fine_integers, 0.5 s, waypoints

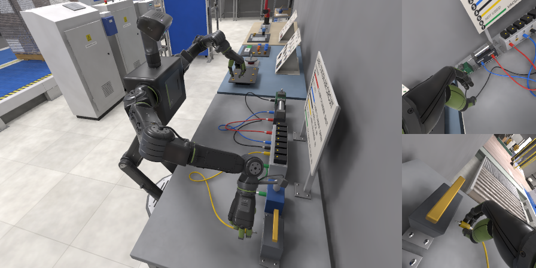R 525 -485 55, 0 0 -100, -2 -100 0, 10, tips 15 34 124, 24 58 126, 5 58 125, -10 43 56, -22 42 51. L 348 309 248, -1 0 -100, -100 -7 1, 24, tips 14 -27 124, 24 -67 125, 6 -67 126, -10 -40 66, -21 -40 59. Base. Camera 542 -861 749, -28 74 -61, 95 30 -8
52504,-48510,5545,-31409,361,74,965,1494,3358,12420,2412,5817,12576,548,5830,12502,-1049,4272,5552,-2201,4203,5098,34827,30913,24847,22907,-21446,-82,2415,1445,-2743,12439,2396,-6650,12508,620,-6667,12562,-992,-4050,6611,-2109,-3958,5924,0,0,0

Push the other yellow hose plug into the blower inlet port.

53995,-48324,5549,-31298,2377,663,0,1750,5028,11867,2195,4800,12195,539,5136,12199,-1025,4259,5542,-2159,4198,5105,34807,30899,24851,22909,-21449,-79,2405,1461,-2750,12441,2392,-6646,12510,588,-6694,12602,-1001,-4031,6555,-2155,-3958,5852,-5,-38,-1
